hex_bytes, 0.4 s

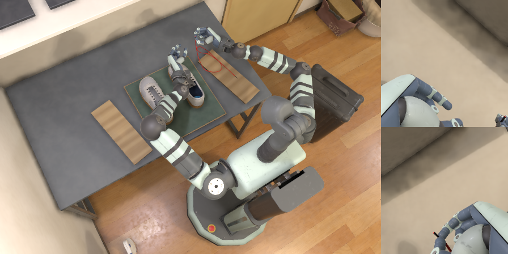R 89 1185 848, -97 11 -22, -23 -15 96, 0, tips 15 32 91, 16 43 92, 5 37 53, -9 36 47. L 40 1214 814, 50 -5 87, 87 5 -49, 9, tips 13 -24 104, 13 -54 105, 5 -37 62, -8 -34 55. Base. Camera 2260, 6 94 35, 100 -6 0

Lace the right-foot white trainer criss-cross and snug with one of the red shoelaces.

8A991085464B8FE9B9FFF80080080080080080080080080080080080083184696086B8C0772E5A800800800800800800800800800800800800800800800
